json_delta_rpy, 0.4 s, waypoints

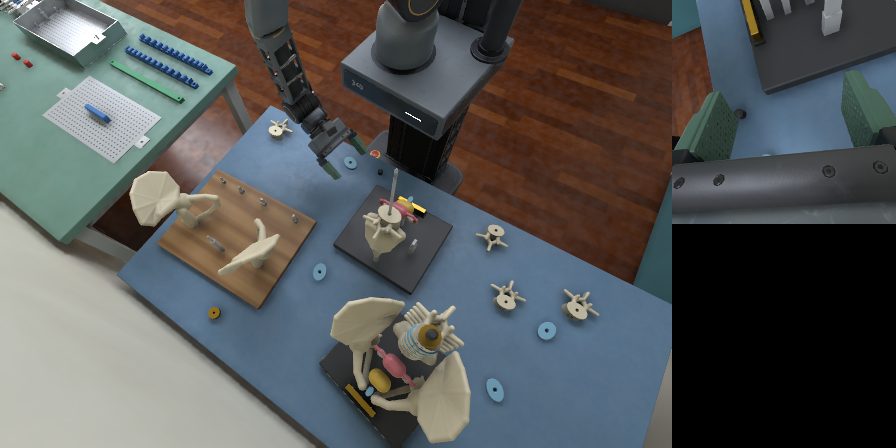R 325 38 124, 5 86 -52, 100 -8 -4, 89. Base. Camera 696 382 868, -26 -31 -91, -65 76 -7

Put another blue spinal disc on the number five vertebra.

{"arm": {"position": {"x": -60.0, "y": -45.7, "z": -58.4}, "rotation": {"roll": 1.0, "pitch": -3.0, "yaw": -9.0}}}
